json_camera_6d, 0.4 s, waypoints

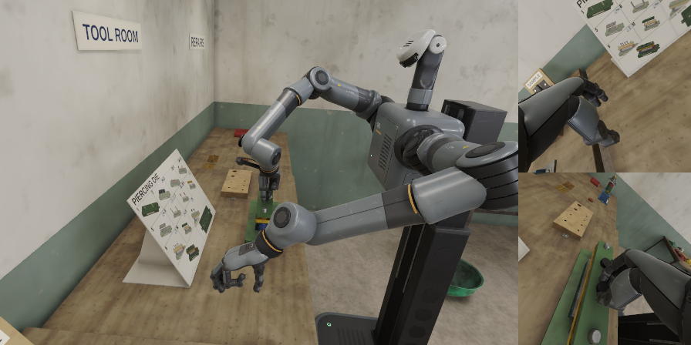R 20 83 1085, -9 92 37, 28 -34 90, 19, tips 16 29 123, 25 65 124, 6 65 124, -13 41 62. L -47 266 714, -7 92 38, 100 8 -3, 65, tips 17 -6 123, 27 -87 125, 6 -87 125, -13 -40 66. Base. Camera 633, 6 -92 -38
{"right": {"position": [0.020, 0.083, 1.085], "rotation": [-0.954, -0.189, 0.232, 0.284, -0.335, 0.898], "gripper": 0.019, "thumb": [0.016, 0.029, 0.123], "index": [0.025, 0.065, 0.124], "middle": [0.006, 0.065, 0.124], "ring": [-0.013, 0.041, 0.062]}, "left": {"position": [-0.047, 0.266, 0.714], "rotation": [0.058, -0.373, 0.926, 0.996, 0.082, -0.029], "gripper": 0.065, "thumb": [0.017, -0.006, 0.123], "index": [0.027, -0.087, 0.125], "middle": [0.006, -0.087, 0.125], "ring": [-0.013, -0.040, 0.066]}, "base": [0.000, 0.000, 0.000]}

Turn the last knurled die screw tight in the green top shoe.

{"right": {"position": [0.022, 0.084, 1.088], "rotation": [-0.406, -0.384, 0.829, 0.909, -0.075, 0.410], "gripper": 0.004, "thumb": [0.018, 0.040, 0.120], "index": [0.025, 0.060, 0.123], "middle": [0.006, 0.060, 0.122], "ring": [-0.013, 0.042, 0.057]}, "left": {"position": [-0.047, 0.266, 0.715], "rotation": [0.058, -0.373, 0.926, 0.996, 0.082, -0.029], "gripper": 0.065, "thumb": [0.017, -0.006, 0.123], "index": [0.027, -0.087, 0.125], "middle": [0.006, -0.088, 0.124], "ring": [-0.013, -0.040, 0.066]}, "base": [0.000, 0.000, 0.000]}
